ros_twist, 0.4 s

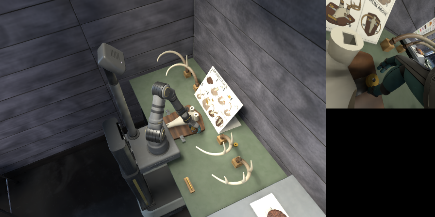R 365 66 39, -1 0 -100, 57 -82 0, 49, tips 13 4 104, 20 66 105, 6 67 106. Base. Camera -72 -711 1460, 17 59 -79, 92 -39 -9

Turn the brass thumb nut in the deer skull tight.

twist: {linear: {x: 0.022, y: 0.014, z: -0.001}, angular: {x: 0.00, y: 0.00, z: 0.00}}
gripper: {position: 0.031}
thumb: {thumb_x: 0.000, thumb_y: 0.015, thumb_z: -0.001}
index: {index_x: 0.000, index_y: 0.000, index_z: 0.000}
middle: {middle_x: 0.000, middle_y: 0.000, middle_z: 0.000}
cmd_vel: {linear: {x: 0.000, y: 0.000}, angular: {z: 0.000}}
